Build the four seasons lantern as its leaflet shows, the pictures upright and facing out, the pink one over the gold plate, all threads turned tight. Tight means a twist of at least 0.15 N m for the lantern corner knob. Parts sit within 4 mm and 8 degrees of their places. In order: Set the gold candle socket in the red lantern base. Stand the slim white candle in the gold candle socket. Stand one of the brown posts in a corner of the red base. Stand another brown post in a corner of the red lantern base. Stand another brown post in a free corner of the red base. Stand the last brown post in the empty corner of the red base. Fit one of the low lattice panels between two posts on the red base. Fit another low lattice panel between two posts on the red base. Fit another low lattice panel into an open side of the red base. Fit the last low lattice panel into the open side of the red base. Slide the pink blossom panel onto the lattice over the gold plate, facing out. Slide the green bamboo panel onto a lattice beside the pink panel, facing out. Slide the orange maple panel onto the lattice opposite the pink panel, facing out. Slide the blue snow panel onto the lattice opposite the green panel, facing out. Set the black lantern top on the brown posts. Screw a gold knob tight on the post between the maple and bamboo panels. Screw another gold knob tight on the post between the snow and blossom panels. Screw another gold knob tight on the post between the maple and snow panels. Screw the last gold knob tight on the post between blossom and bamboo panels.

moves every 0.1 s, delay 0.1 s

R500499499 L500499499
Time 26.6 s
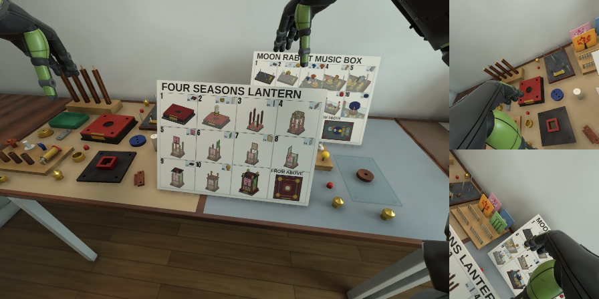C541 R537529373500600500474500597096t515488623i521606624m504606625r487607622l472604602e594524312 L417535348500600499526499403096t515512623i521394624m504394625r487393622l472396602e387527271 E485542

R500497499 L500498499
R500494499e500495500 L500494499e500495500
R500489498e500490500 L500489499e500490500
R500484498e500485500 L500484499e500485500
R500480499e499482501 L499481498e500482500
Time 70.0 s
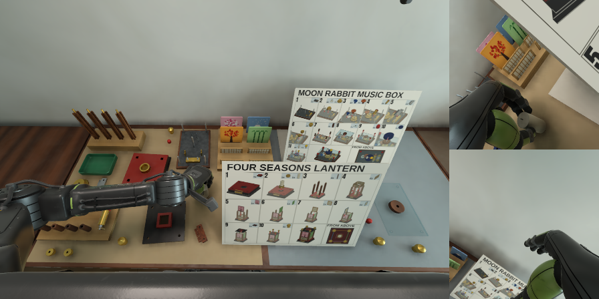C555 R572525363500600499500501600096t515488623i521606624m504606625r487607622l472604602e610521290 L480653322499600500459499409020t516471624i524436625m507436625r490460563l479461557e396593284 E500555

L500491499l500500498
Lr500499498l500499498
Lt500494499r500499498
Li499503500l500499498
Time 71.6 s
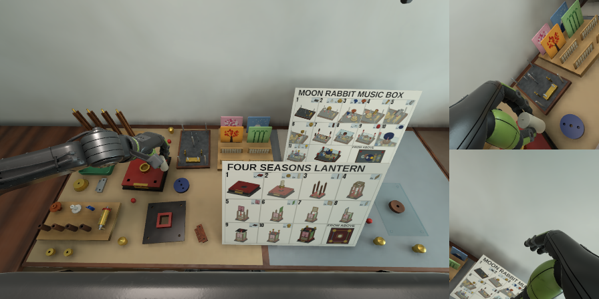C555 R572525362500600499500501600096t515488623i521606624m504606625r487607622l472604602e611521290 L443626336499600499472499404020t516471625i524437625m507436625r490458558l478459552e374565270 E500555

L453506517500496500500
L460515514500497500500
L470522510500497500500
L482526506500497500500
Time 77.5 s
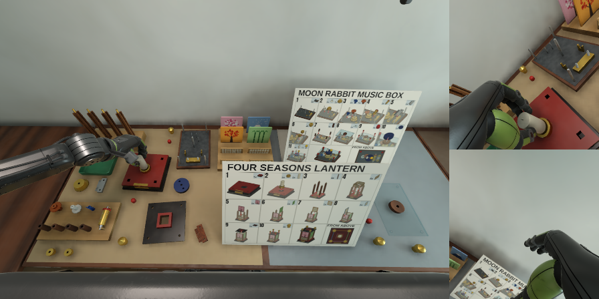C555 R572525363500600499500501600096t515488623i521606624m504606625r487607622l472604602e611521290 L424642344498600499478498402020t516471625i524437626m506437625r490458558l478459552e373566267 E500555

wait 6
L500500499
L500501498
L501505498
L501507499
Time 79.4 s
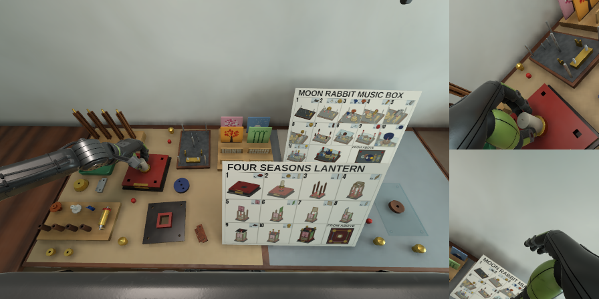C555 R572525363500600499500501600096t515488623i521606624m504606625r487607622l472604602e611521290 L424647344498600499478498402020t515471625i524437625m506437625r490458558l478459552e373569267 E500555

hold
Lt500496499i499502499m500502499
L500499499t501500500i500500501m500501500
Lt501502500i500498500m500498500
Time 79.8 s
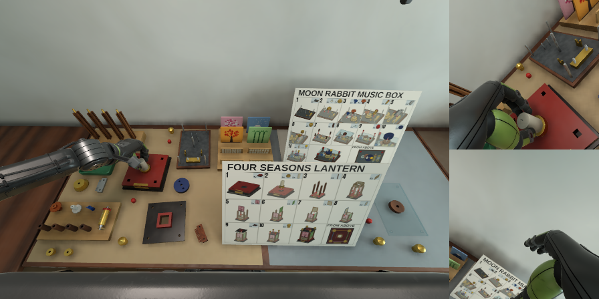C555 R572525363500600499500501600096t515488623i521606624m504606625r487607622l472604602e611521290 L424647344498600499478498402021t515472625i523437626m506437625r490458558l478459552e373569267 E500555

Lt500504500i500496500m500496500
Lt500510500i500488499m500489500r500500502l500500502
Lm500490500l500501504
Lt500505500i500493500r500503504
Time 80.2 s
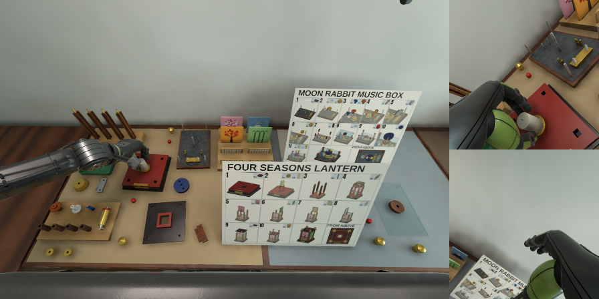C555 R572525363500600499500501600096t515488623i521606624m504606625r487607622l472604602e611521290 L424647344498600499479498402039t515481625i524426625m506427625r490458559l478460554e373569267 E500555

Lr500502504l500500503
Lr500501505
Ll501500502
hold
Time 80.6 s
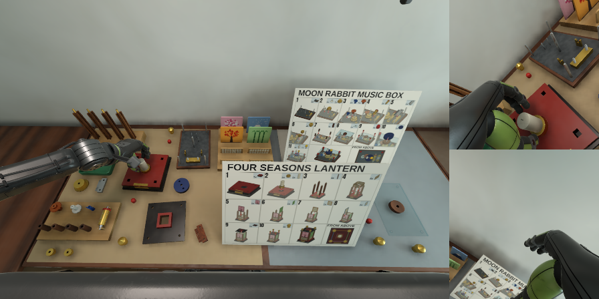C555 R572525363500600499500501600096t515488623i521606624m504606625r487607622l472604602e611521290 L424647344498600499478498402042t515482625i524424625m506425625r490460565l479460558e373569267 E500555

hold
L500486499r500500501l500501501
L500472499
L500462500
L501463499
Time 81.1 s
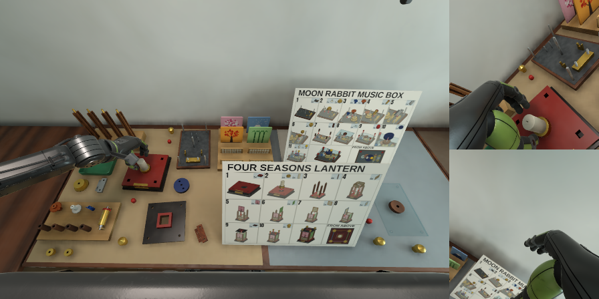C555 R572525362500600499500501600096t515488623i521606624m504606625r487607622l472604602e611521290 L424639344498600499479498402042t515482625i524424625m506425625r490460566l479461559e372565265 E500555

L501476499
L500491499
hold
hold
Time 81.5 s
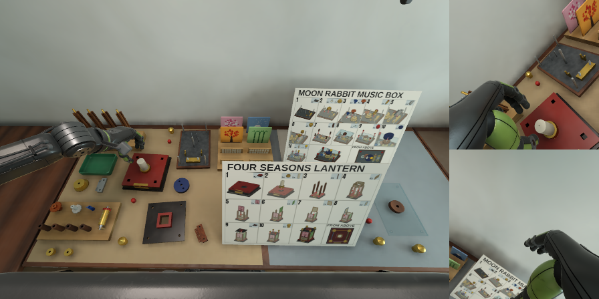C555 R572525363500600499500501600096t515488623i521606624m504606625r487607622l472604602e611521290 L424631344498600499478498402042t515482625i524424625m506425625r490460566l479461559e371563265 E500555

hold
Lt500503500i499496501m500504498
Lt500512501i497486502m499517488
Lt500522500i495478500m499530468
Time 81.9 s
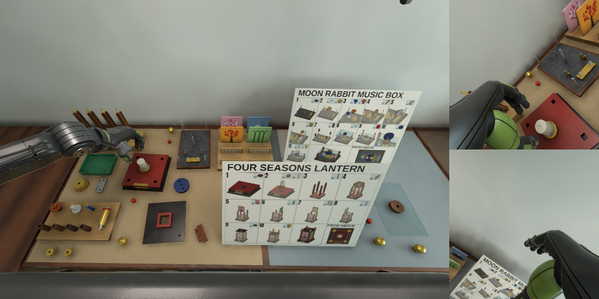C555 R572525363500600499500501600096t515488623i521606624m504606625r487607622l472604602e611521290 L424631344498600499478498402044t515484625i523421626m506428624r490460566l479461559e371563265 E500555

Lt500525498i494477497m500524459
Lt500518497i494485496m501512468
Lm501502483
Lm501501492
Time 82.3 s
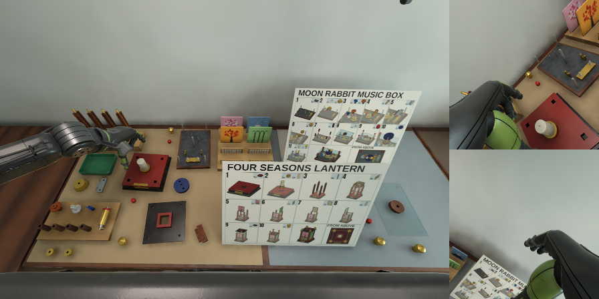C555 R572525363500600499500501600096t515488623i521606624m504606625r487607622l472604602e611521290 L424631344498600499478498402070t515511623i515395624m506456578r490460566l479461559e371563265 E500555

Li500499500m500500496
hold
hold
hold
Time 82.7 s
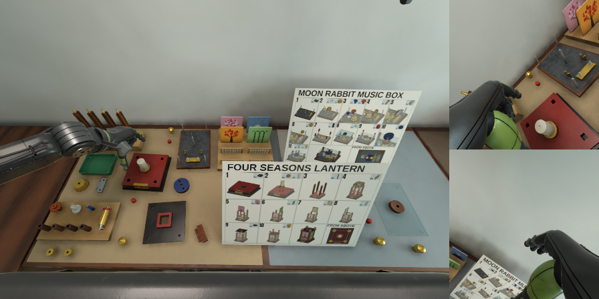C555 R572525363500600499500501600096t515488623i521606624m504606625r487607622l472604602e611521290 L424631344498600499478498402071t515512623i515394624m506456574r490460566l479461559e371563265 E500555

hold
L495489508500499500500t500485502i500513502
L490480518501497500500t500482502i500517502
L485473526501496499500t500484501i500515501
L482471530500495499500t500488500i500511500
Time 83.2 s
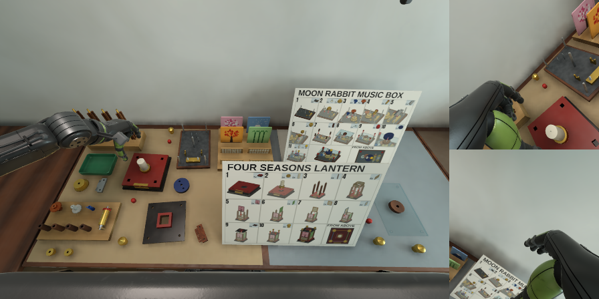C555 R572525363500600499500501600096t515488623i521606624m504606625r487607622l472604602e611521290 L420625351499600499482499402047t515495625i515411626m506456574r490460566l479461559e371561267 E500555

L481468533500495500500t500488500i500511500
L481468534500495500500t500487500i500511500e507493520
L480470533501495500500t500490500i500511500
L480471533501495500500t500491500i500505500
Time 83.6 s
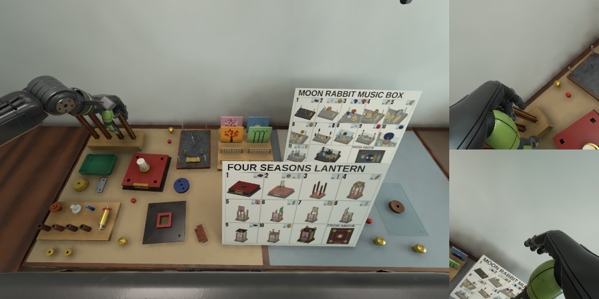C555 R572525362500600499500501600096t515488623i521606624m504606625r487607622l472604602e611521289 L412612365500600499489499401026t515481625i515424626m506456574r490460566l479461559e374559274 E500555

L481477531500495500500t500498500i500506500
L484484528500496501500t501497500
L488497521501496501500t501498499i500505499r500500499
L492507514501497500500t501493498i501508498m500500497r500500497l500499498
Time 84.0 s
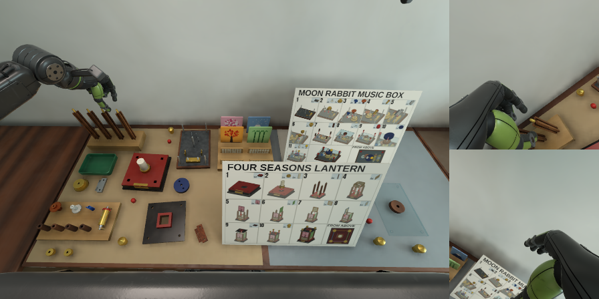C555 R572525362500600499500501600096t515488623i521606624m504606625r487607622l472604602e611521289 L405606377500600499496499400018t515476624i515430626m506456574r490460566l479461559e378558282 E500555

L495507506t500499500i500501500m501500500r499500500l500500501
L498502501m500500501r500500501
Li499497501
hold
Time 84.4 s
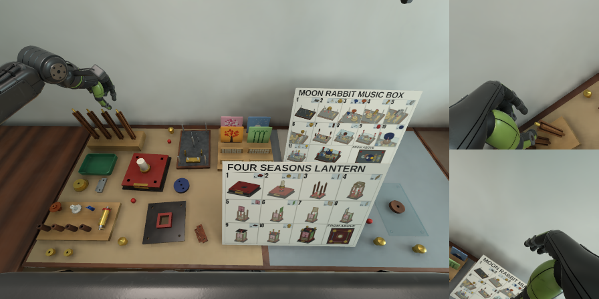C555 R572525362500600499500501600096t515488623i521606624m504606625r487607622l472604602e611521289 L403608379500600499497499400016t515475624i516431626m506457574r490460566l478461560e379559283 E500555

L501501499t500501500
L500511501
L500521502501499500500
L500526501
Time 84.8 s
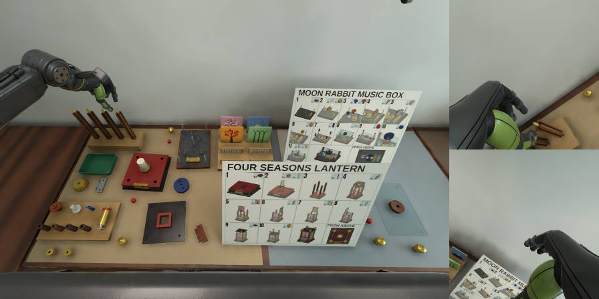C555 R572525362500600499500501600096t515488623i521606624m504606625r487607622l472604602e611521289 L403613380500600500497500400017t515476624i515431626m506457574r490460566l478461560e380561283 E500555

L501526499
L500525499
L500523499
L501514498
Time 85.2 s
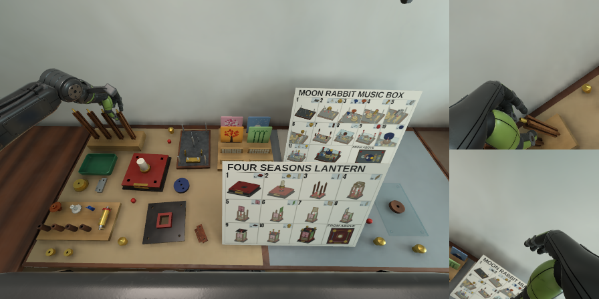C555 R572525362500600499500501600096t515488623i521606624m504606625r487607622l472604602e611521289 L403624380500600500498500400017t515476624i515430626m506457574r490460566l478461560e381565284 E500555

hold
L500498499
Lt500495500i500506500
hold
Li500506500
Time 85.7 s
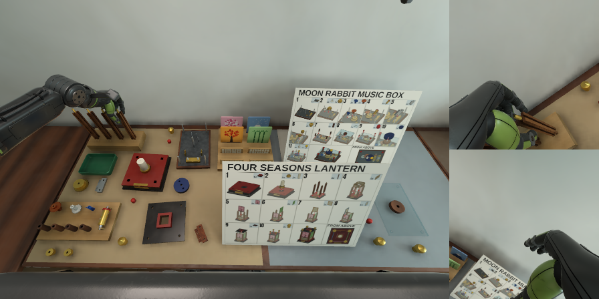C555 R572525362500600499500501600096t515488623i521606624m504606625r487607622l472604602e611521289 L403625380500600500498500400014t515474624i515433626m506457574r490460566l478461560e381566283 E500555

Lt500496500i501506500
Lt500496500i501506500
Li501507500
Lt500496500i500505500
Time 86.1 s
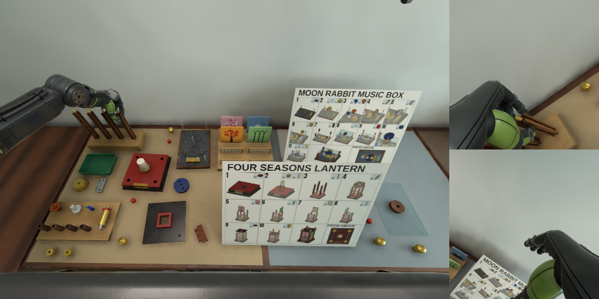C555 R572525362500600499500501600096t515488623i521606624m504606625r487607622l472604602e611521289 L403625380500600500498500400006t515469624i516440626m506456574r490460566l478461560e381566283 E500555

Lt500496499i500506498m500500499l501500499
Lt500490497i501510496m500500497r500500497l501500497
Lt501485495i502514494
L500498499m500500497r500500497l501500497
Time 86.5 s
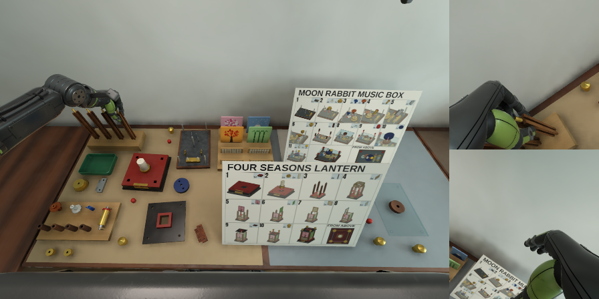C555 R572525362500600499500501600096t515488623i521606624m504606625r487607622l472604602e611521289 L403625380500600500498500400004t515468624i516443626m506456572r490460564l479461558e381566283 E500555

L500490499t502484495i503514495m500500497r500500497l501500497
L501482499t502485496m500500497
L501479499m500500497r499500497l500500498e499490503
L501480499m500500497r499500497l500500498
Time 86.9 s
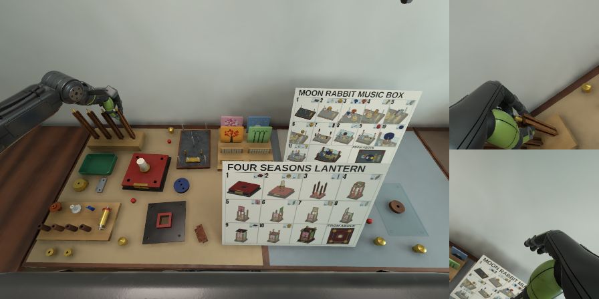C555 R572525362500600499500501600096t515488623i521606624m504606625r487607622l472604602e611521289 L403621380500600500498500400003t515467624i517442626m506456569r491460561l480461555e380563283 E500555

L500486499
Li501516494m500500497r500499498l500499498
hold
Lm500500497r500499498
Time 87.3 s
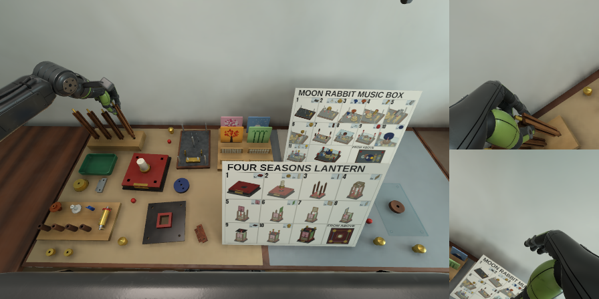C555 R572525362500600499500501600096t515488623i521606624m504606625r487607622l472604602e611521289 L403617380500600500498500400003t515467624i516442626m506456565r490460558l479460552e380562283 E500555

L501497498
L502488495i502515494m500499498r500499499l500499499
L504479490500499500500
L508477479
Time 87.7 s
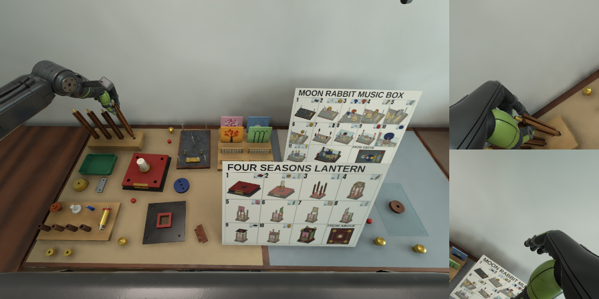C555 R572525362500600499500501600096t515488623i521606624m504606625r487607622l472604602e611521289 L403614379500600500498500400004t515468624i516443626m506455563r490459557l478459551e379561282 E500555

L512482468500499500500r500498499l500499500
L513491462
L514499462500499500500
L512507468
